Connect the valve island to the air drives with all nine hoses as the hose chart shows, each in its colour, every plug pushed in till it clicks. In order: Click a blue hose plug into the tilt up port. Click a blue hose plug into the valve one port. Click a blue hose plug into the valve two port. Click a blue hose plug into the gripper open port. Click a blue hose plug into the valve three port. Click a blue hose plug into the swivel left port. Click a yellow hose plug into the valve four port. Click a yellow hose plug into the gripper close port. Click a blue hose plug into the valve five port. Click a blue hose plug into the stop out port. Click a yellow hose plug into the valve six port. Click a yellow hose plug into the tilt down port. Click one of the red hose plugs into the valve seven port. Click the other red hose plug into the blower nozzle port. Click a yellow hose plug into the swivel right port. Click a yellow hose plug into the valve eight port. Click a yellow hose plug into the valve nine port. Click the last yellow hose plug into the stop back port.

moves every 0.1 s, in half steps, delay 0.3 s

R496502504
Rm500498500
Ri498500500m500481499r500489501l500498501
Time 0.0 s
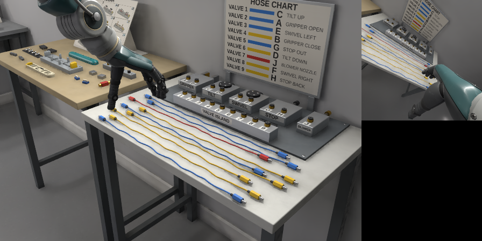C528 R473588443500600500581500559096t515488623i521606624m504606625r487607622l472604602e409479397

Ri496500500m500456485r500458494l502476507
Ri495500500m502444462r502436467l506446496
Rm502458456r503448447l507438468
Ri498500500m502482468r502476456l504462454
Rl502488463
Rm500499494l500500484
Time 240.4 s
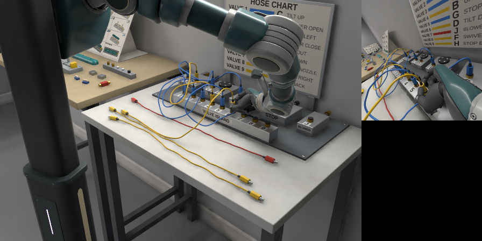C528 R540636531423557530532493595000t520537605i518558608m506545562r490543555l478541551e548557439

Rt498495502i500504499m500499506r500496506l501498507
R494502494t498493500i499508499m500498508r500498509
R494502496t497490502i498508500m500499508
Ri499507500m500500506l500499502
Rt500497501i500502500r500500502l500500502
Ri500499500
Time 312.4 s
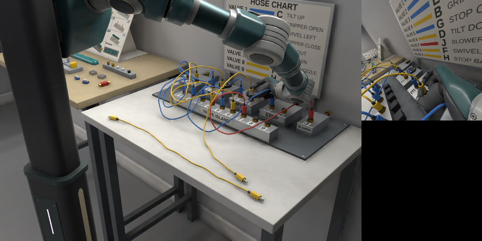C528 R559634553421552533532490594002t519535606i518558608m507545562r490544555l478542550e549563467

R494518492t500518490i504482489
R494516494
hold
hold
R494508496t499515492i503484490m500499501r500499501l500499501
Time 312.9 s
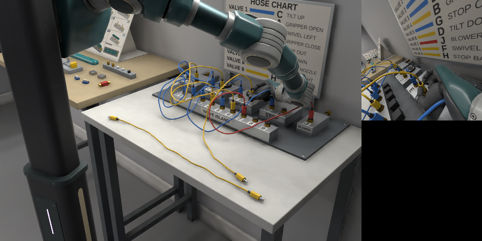C528 R559636553421552533533490594000t520536605i519558608m507545563r490544555l478542550e548565468

R494502494t498506498i501493495m500499505r500500503
R494500494t497496502i499504499m500500507r500497508l501497505
Rt498492501i499508500m500499509r500498506l501498508
R494502496t498491501i499509500m500498505
Rt498491501i499507500m500499504r500500502
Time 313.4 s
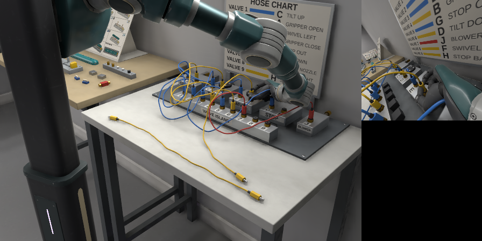C528 R559636553421552533532490594000t520536605i519558608m507544564r490543556l478541551e548564468

Rt499494500i500502500r500500502l500500502
R498494498t499494500i500501500r500500502
R504472492r500500502
R510446484
R508422470500504498500r500499501
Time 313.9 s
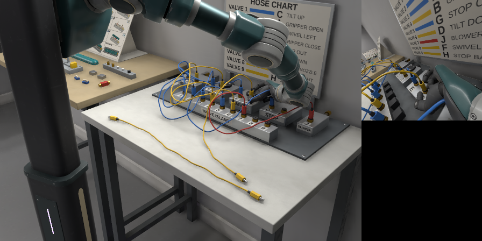C528 R558637553421552532532491594016t517525607i517568607m507543573r490541564l479539559e548564467

R498410452500508498500t500501499
R487412428498514492500t500502499
R479426410494518484500t500502500i500497500
R477448402486520472500t501504500
R477470406480520460500t501504500i500497500
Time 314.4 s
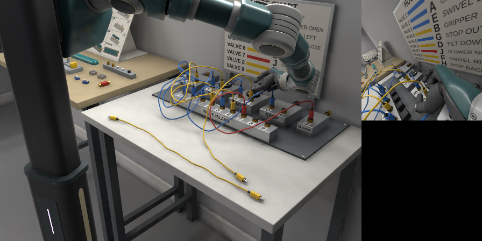C528 R560622547423553534535490593019t516522606i517568608m507543574r490540566l478539560e552552454

R479486412474520454500t501504500
R481492418472520454500t500501500i500498500
R483494424470518456500t500504499i501494498m500500498r500500498l501500498
R487496426468518456500t500501500i500499500m500500501r500500501l501500500
R493496432468518456500i500502500r500500501
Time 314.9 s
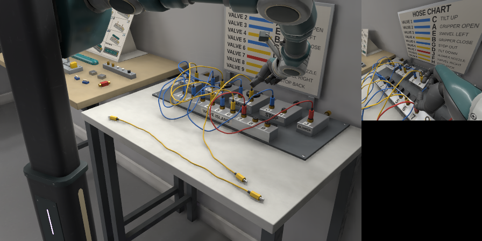C528 R557611522449578536549492587013t517527606i517565608m507543574r490540566l478539560e547526424

R501496436466518456500l500500501
R512498438464516458500
R520500438464516458500
R520502440462516458500
R518502440460518460500
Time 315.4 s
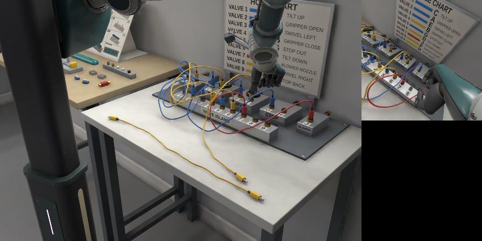C528 R556611502490598515561494579011t517529606i518565607m507543575r490540566l479539560e541502422

R508502438460518462500
R495504434458518462500
R483514426458518462500
R473526418458518466500
R463546412468518476500
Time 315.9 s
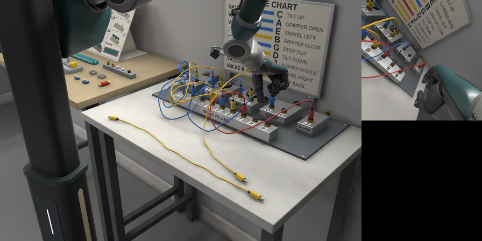C528 R562611484525594478571497570011t517529606i518565607m507543575r490540566l479539560e543497431

R455562412478516484500
R441572424488514492500
R430574445496512498500
R432568461
R440562472
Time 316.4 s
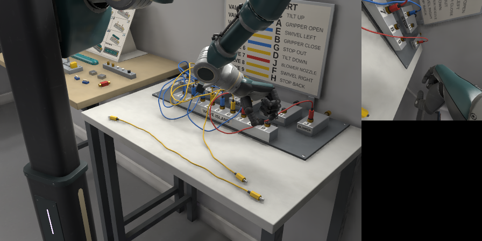C528 R555619461541573445581499559011t517529606i518565607m507543575r490540566l479539560e549520431

R454554480
R468542488
R482524494
hold
hold
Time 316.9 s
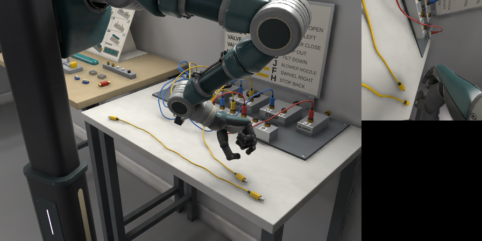C528 R539636450538572442584499555011t517529606i518565607m507543575r490540566l479539560e546544426

hold
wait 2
R500500502
hold
R500500502
hold
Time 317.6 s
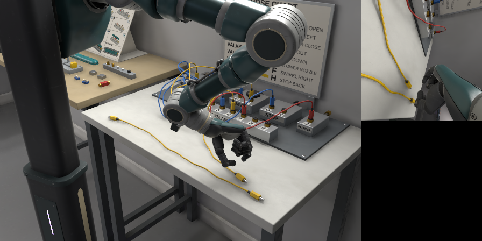C528 R537639449538572442584500555011t517529606i518565607m507543575r490540566l479539560e545548425

hold
R496516500500502500500
R496532500
R496540500
R496540500
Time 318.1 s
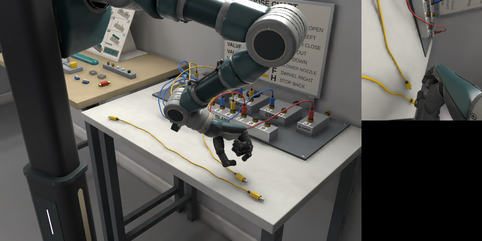C528 R538640449538572442584500555011t517529606i518565607m507543575r490540566l479539560e545548425

R496534502
R496522502
R498510500
R498504500
hold
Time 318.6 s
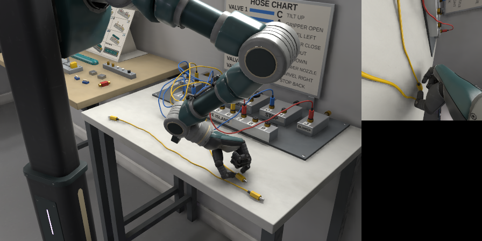C528 R537650449538572442584500554011t517529606i518565607m507543575r490540566l479539560e542556425

hold
hold
R498506500
R498512500
R498512500
Rt501502501i500498501
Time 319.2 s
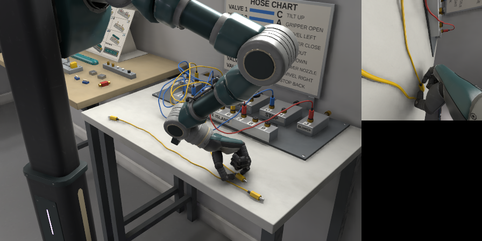C528 R537651449538572442584500554011t517529606i518565607m507543575r490540566l479539560e541557425

Rt501504501i500496501
hold
R498506500i500496501
Rt501502500i500496500
Rt501502500i500495500
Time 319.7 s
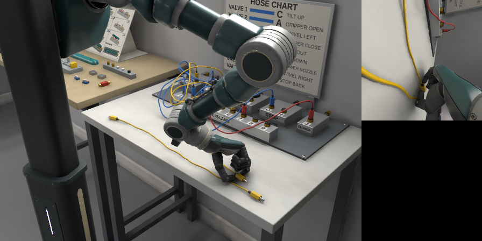C528 R537652449538572442584499554009t516530606i518565607m507543575r490540566l479539560e541558424

Rt501502500
R494504498t501502500
Ri500498500
R496506498t501504498i501494498m500500498r500500499l500500499
Rt502511494i502488494m500500497r500500497l500500497
Rt503516491i504484491m500500497
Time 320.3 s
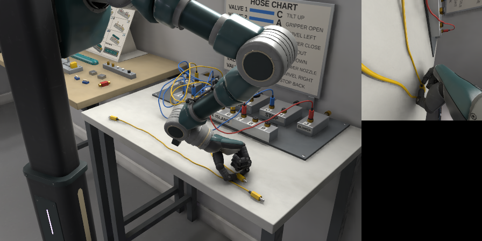C528 R538651450538572442584499554004t517534606i518561608m507543575r490540566l479539560e541558425

Rt503515491m500500497r500500497l501500497
Rt503516491i504484491m500500497r500500497l501501497
Rm500500497r500500497
Ri503484492m500500497r500500497l500500498
Rm500500497r500500497l500500498
R496500500
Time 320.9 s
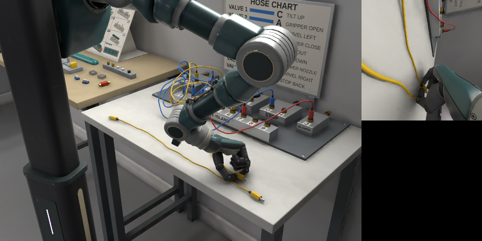C528 R538652450538572442584499554001t517536605i518560606m507543570r490540562l479540555e541558424

R496480500m500500497r500501498l500501498
R502454502
R520430506500498500500t501513492i501486492m500500497r499501498
R540420510500494500500t501509495i500490495m500501498l500501499
R562420512498490500500t500505497i499494497m500501498r500501498
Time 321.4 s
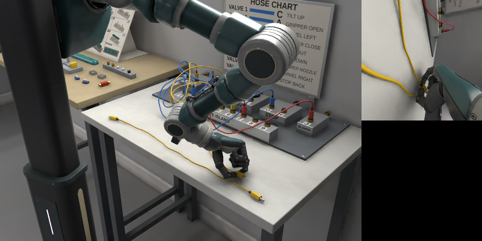C528 R537650449538572442584500554000t518536605i520559607m507543566r491540558l479540553e541557424

R576422513498488500500m500501499l500501499
R578418517500486500500r500502499
R568412523500482500500t501508496i502493497
R554410538500480500500
R540414554502478502500
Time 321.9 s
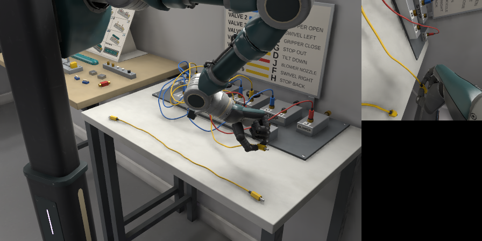C528 R553628452542572445580500560002t518535606i518559607m507545562r490542556l478542551e549530429

R532430562514478514500
R528448562526478528500
R520466554530482536500t501509496i500492496
R510478548532484540500t501511495i501490495
R498488544532484544500t501513493i501489494
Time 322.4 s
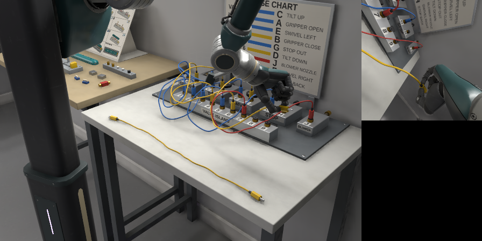C528 R566607466546579459566500575002t518535606i520559607m507545562r490543556l478542551e545496437

R488492542530484546500t501514492i502487493
R476494542528486546500t502516491i502485492
R468496542528488546500t502517490i503484491
R470500544528488548500t502515491i503486492
R476502546526488548500t502514493i502487493
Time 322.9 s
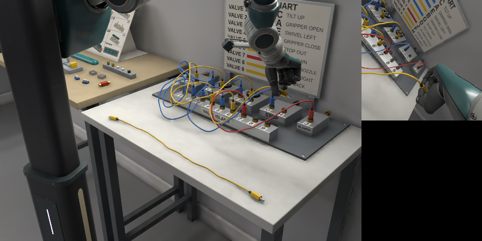C528 R566603480516598489555500584001t518536606i518559607m507545562r490543556l478542551e534483429

R486506548524486548500t501512494i502489494
R496510548524488550500t500507497i501493497
R506518548522488550500t500507496
R514528546520488550500
R520540544520488550500
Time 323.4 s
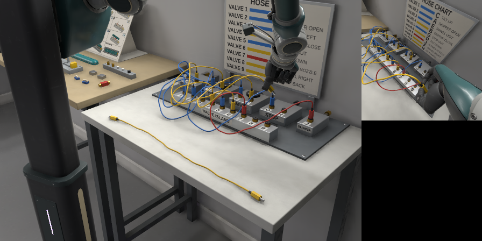C528 R560604493472595513545501590001t518536606i519559607m507545562r490543556l478542551e534499415

R524552542520488548500
R522564540514490540500t501510495i502491495
R520568536510494528500t501512494i502489494
R512560528504498514500t502514493i503488493
R504546520t502515491i503486492
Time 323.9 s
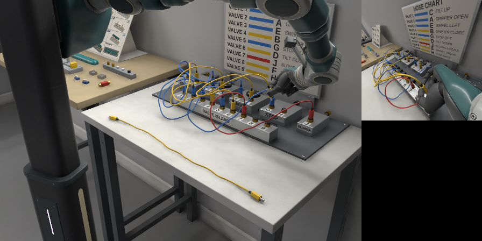C528 R564614505432569525534500594002t518535606i518559608m507545562r490543556l478542551e546525424

R500524508500500500500t502516490i502485490
Rt502515491i499485491
R498500498t502511494i501489494
Rt501507496i500492496m500501499
Rm500501500
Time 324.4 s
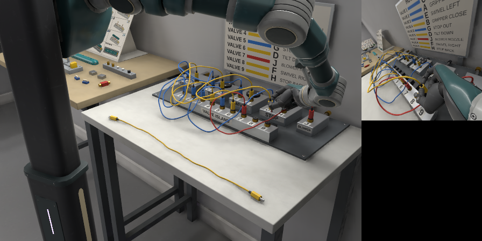C528 R566626511425561525532501595000t517536606i520559607m507545562r490543556l478542551e551542438

hold
hold
R496496496
hold
hold
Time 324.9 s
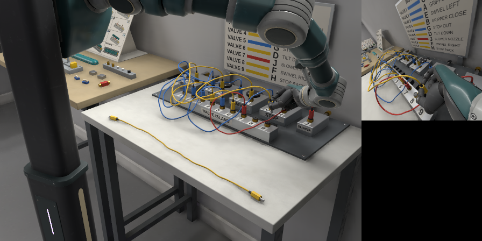C528 R566626511425561525532501595002t518535606i518558607m507546562r490543556l478542551e551542438

hold
R504500502
R512500502
R514498502
R512498500
R506498500
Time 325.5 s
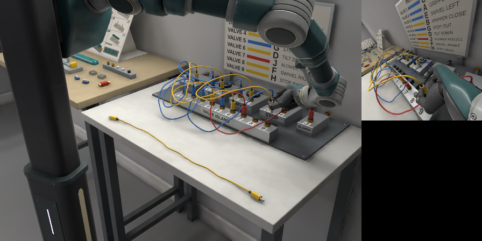C528 R567626511425561525532501595002t518535606i518558607m507546562r490543556l478542551e551542438

hold
hold
hold
R478500500502500502500
R458502502506500506500
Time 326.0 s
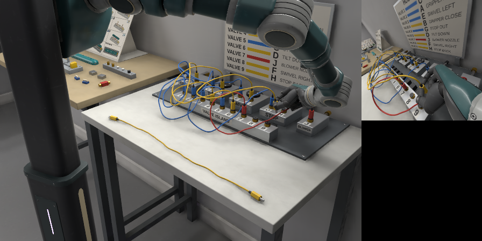C528 R570626511425561525532500595002t518535606i518558607m507546562r490543556l478542551e551544439

R446504504510500510500
R444504504512500510500
R446508506510500508500
R450512506506500508500
R460514504504498504500
